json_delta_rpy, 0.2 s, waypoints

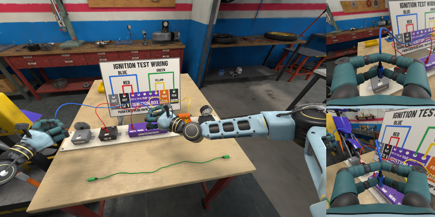R 556 -9 212, 71 69 -12, 70 -71 3, 0, tips 19 -5 107, 19 6 107, -19 11 107, -19 -12 107. L 558 356 211, 95 -30 -10, -31 -94 -10, 0, tips 19 5 108, 19 -6 108, -19 -11 108, -19 11 108. Base. Camera 137 -12 593, 75 -11 -65, -15 -99 0

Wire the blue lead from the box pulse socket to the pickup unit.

{"right": {"position": {"x": 34.9, "y": 43.5, "z": -6.3}, "rotation": {"roll": 4.0, "pitch": -1.9, "yaw": -9.6}, "thumb": {"thumb_x": 0.0, "thumb_y": 6.9, "thumb_z": -5.9}, "index": {"index_x": 0.0, "index_y": -10.7, "index_z": -8.5}, "middle": {"middle_x": 0.0, "middle_y": -11.7, "middle_z": -9.2}, "ring": {"ring_x": 0.0, "ring_y": 12.4, "ring_z": -9.2}}, "left": {"position": {"x": 40.2, "y": 0.2, "z": -17.0}, "rotation": {"roll": -3.7, "pitch": -3.1, "yaw": 6.2}, "thumb": {"thumb_x": 0.0, "thumb_y": -7.2, "thumb_z": -5.5}, "index": {"index_x": 0.0, "index_y": 11.5, "index_z": -9.6}, "middle": {"middle_x": 0.0, "middle_y": 11.8, "middle_z": -9.1}, "ring": {"ring_x": 0.0, "ring_y": -11.5, "ring_z": -9.1}}, "base": {"forward": -0.1, "left": -0.1, "turn_left": 0.0}}
